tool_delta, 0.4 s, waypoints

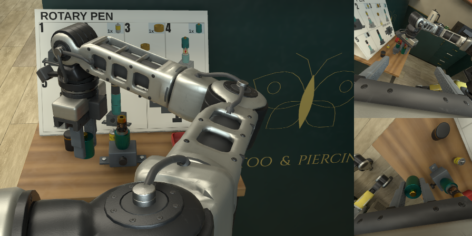R -159 442 593, 0 100 0, 30 0 95, 32. L -425 257 507, 92 34 17, 25 -19 -95, 110. Camera 533, 2 53 85, 100 -5 0

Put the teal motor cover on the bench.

R502495561500500523468 L500500500
